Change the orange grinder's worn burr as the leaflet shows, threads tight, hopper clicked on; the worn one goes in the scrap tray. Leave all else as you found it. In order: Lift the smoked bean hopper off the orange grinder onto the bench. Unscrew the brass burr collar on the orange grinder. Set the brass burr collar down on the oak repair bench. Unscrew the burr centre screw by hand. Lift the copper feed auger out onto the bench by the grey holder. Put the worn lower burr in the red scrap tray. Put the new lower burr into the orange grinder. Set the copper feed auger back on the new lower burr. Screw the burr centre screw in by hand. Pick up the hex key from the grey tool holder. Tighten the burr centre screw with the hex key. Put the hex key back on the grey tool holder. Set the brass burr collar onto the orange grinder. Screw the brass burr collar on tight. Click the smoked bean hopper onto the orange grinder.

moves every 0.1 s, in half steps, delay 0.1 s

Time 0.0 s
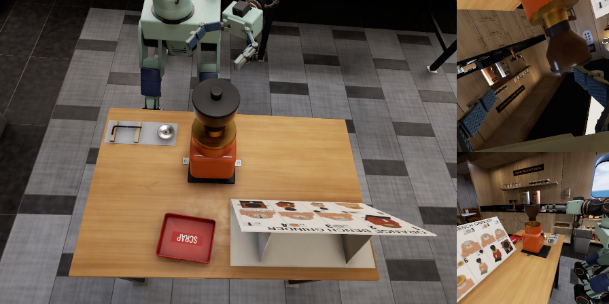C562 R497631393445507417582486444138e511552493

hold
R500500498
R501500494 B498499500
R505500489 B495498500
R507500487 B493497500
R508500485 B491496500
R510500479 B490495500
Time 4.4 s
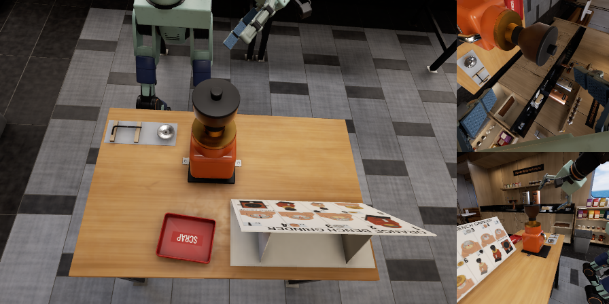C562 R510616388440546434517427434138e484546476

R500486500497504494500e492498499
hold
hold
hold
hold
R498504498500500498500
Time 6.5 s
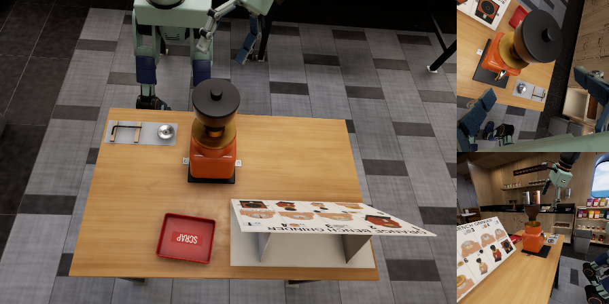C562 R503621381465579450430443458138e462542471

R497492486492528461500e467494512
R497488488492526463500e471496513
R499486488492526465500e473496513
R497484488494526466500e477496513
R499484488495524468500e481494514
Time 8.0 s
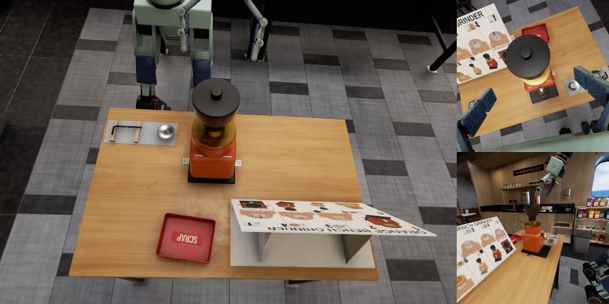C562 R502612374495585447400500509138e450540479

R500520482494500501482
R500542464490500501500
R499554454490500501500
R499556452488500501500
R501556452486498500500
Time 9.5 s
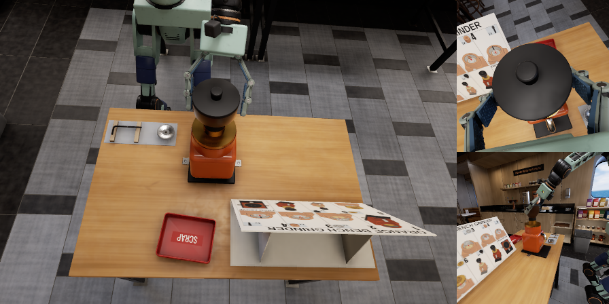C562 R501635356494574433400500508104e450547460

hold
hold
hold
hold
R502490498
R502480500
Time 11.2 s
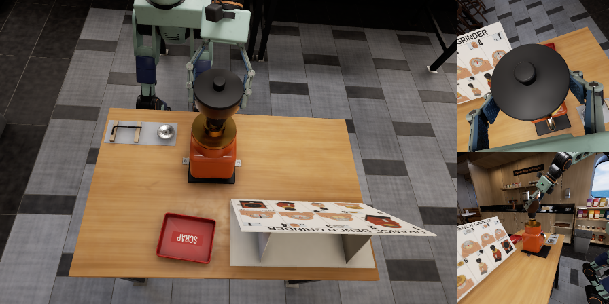C562 R505626355496575434400500506102e450546460

R602494495498486500500
R604494495500484500500e529528451
R608496496500482498500e533532448
R608506496500482498500e541536451
R604520495498484498500e545538455
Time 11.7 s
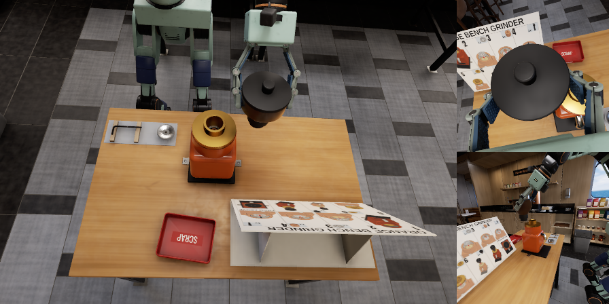C562 R530625354504575434400499493102e457553449

R590546496498486498500
R570572496498488498500
R544592497
R522604500500496500500
R506606501e515534470
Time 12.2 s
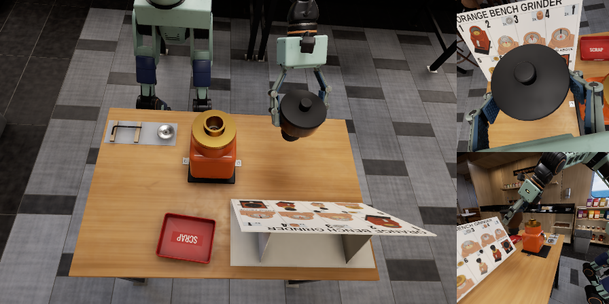C562 R552643353511574434402500483102e471565437

R500608502
R498608500500498498500
R498606500
R498600500e519546470
R500594502
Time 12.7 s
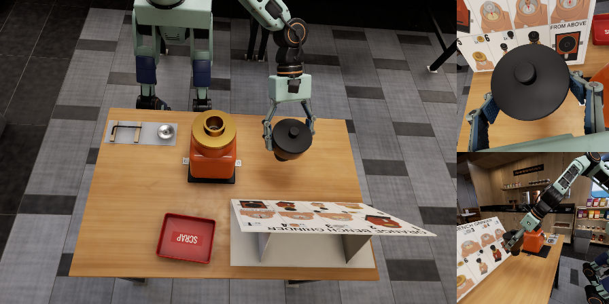C562 R553670353512574434402500481102e475574431

R498574500
R498550502
R498534502
R500526502
R500514500
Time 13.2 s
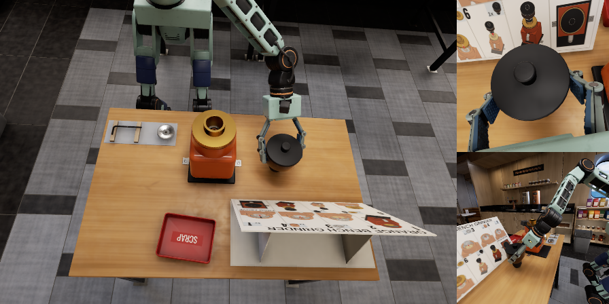C562 R553689353512574434402500481102e479583425

hold
hold
R500500500500500500520
hold
hold
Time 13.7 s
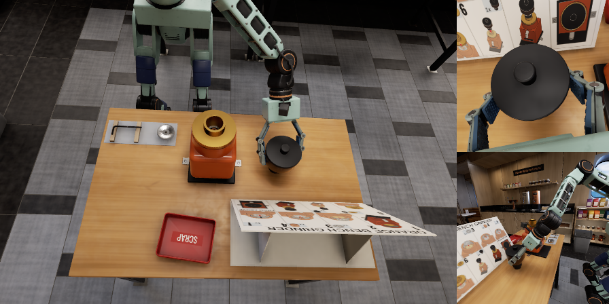C562 R553691353512574434402500481107e480584425

hold
hold
hold
R496480517
R492456533
R491432547
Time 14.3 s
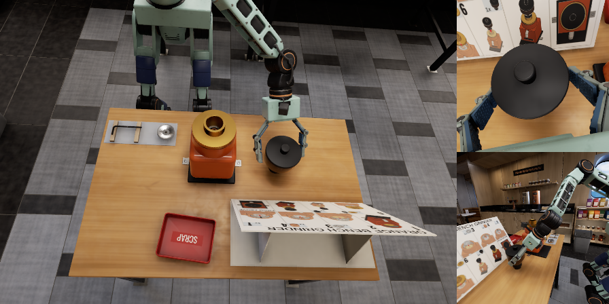C562 R552688355513574434402500481122e479580427

R488422556
R482416552502506502500e473436545
R474410543504514502460e471442545
R464412522506522499460
R454412505508530499460
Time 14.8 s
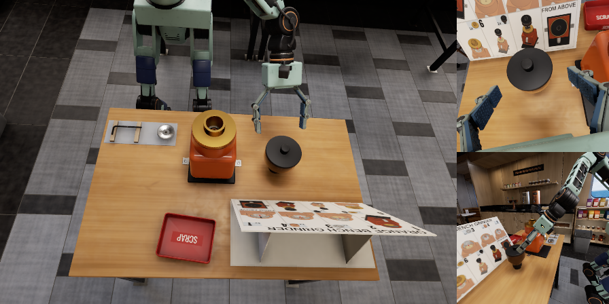C562 R548668367510575434401500485121e473566437

R449420491508534501460
R446424486508536501500
R438430483508536499500
R425438480508534499500e477486511
R413454475506528501500e467486510
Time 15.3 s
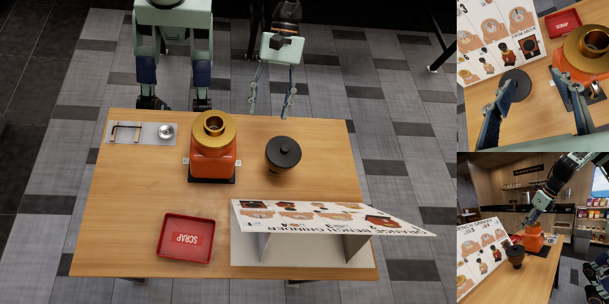C562 R534646366491579439401501515072e468557445

R404474472504518502500e459484514
R403494474502510500500e456482519
R407506478e458484519
R426510482e465488516
R448508487e477494511
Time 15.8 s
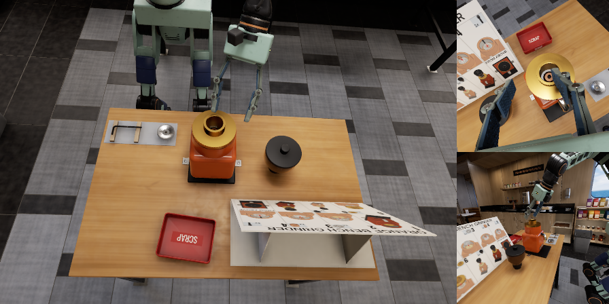C562 R507641359483581444405501530072e455552451

R473504495
hold
R500500500
hold
hold
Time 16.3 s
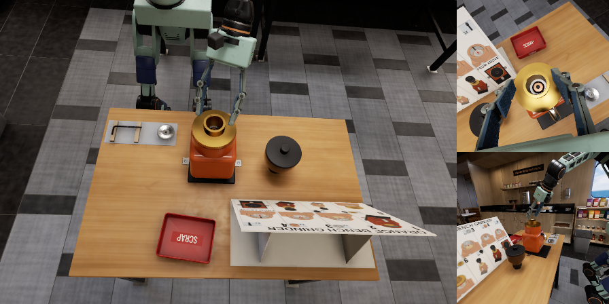C562 R502642357483581444405501530072e453552451

hold
R500520500500500502495
R498538498
R498544498
R498538500
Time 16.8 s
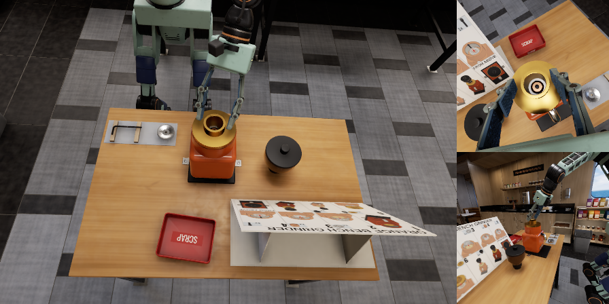C562 R501647357482581444405500530067e454553450

R500520500
R500508500
hold
R500500502500500500476
hold
hold
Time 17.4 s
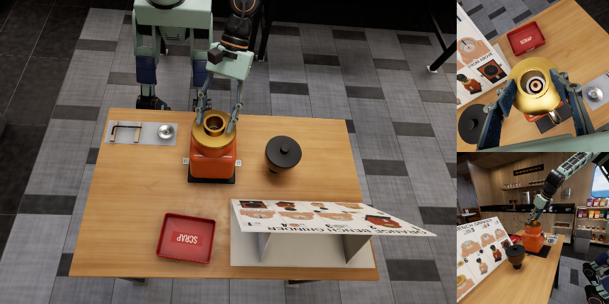C562 R501651357482581444405500530066e455554448

hold
hold
hold
hold
hold
R500500498500484500500
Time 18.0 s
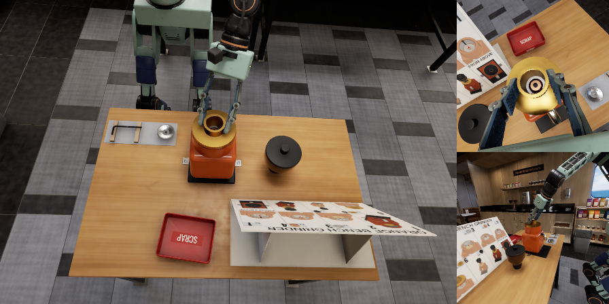C562 R501651357482581444405500530055e455554448

R498500498500468500500
R498500498500460500500e460486522
R498502498500462500500
R498502500500476500500
hold
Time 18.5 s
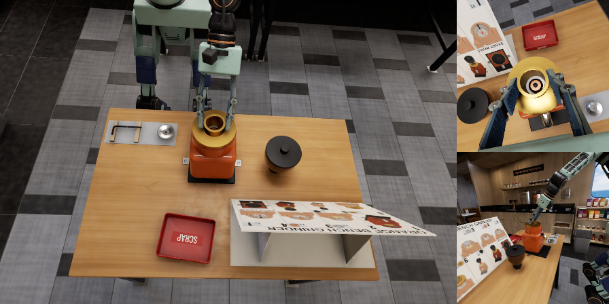C562 R501651357498581441400500503054e448551452

hold
R500502500500498500510
R500502500500498500507
R500500498
hold
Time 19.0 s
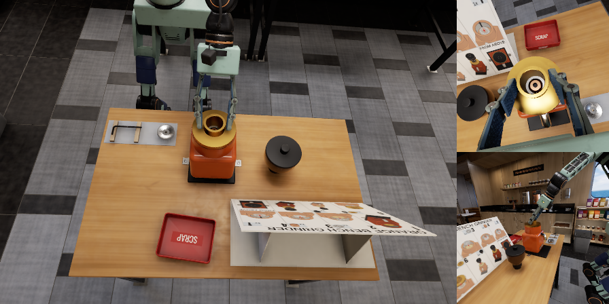C562 R501651357499581441400500502062e447551453

R500496500
R500478504
R501460512500504500460
R503468528500510500460
R504488538500512500460
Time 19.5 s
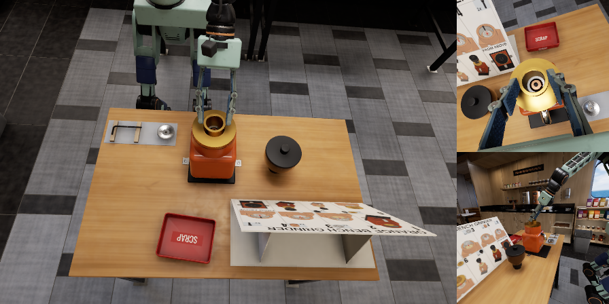C562 R501645360497581441400500505044e448548457

R503500528500508500460
R501502510500504500469
hold
hold
hold
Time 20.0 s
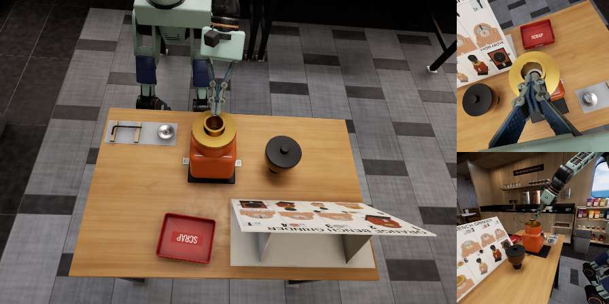C562 R502645364495581441400500509000e450547459

hold
hold
R500510500
R496518498
R468514487e483504494
R441510472
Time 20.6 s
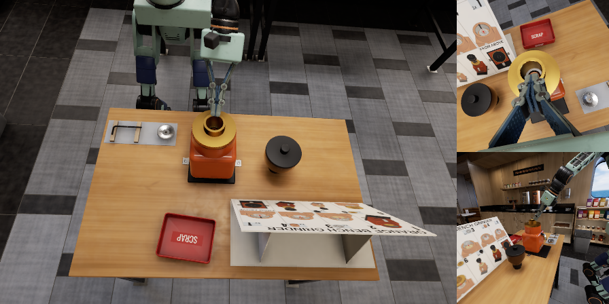C562 R501646364496581441400501508000e449548459

R438510444
R453510418500504504500
R521512429
R555512454
R573512486500500500500
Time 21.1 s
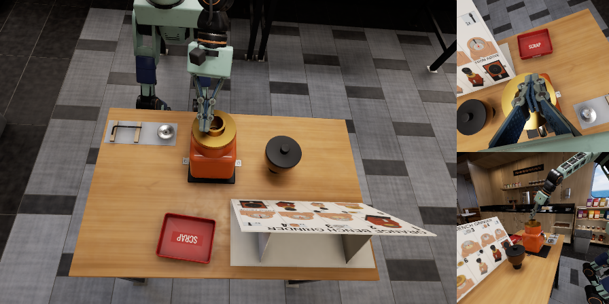C562 R498646350494581441400499509000e447553449

R576512514e532514478
R555512542e521496504
R523512562e507480529
R479512563
R445512548
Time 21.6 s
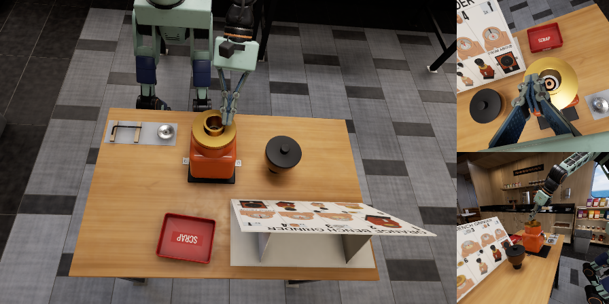C562 R508646359494580440400499508000e452552450

R423512516
R422512484
R443512452
R477512432e480530446
R523512437
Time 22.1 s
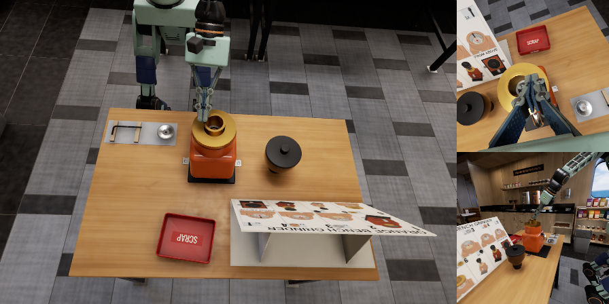C562 R493645355496581441400500508000e445550456

R555512452
R575512484
R576512516
R551512545
R521512564
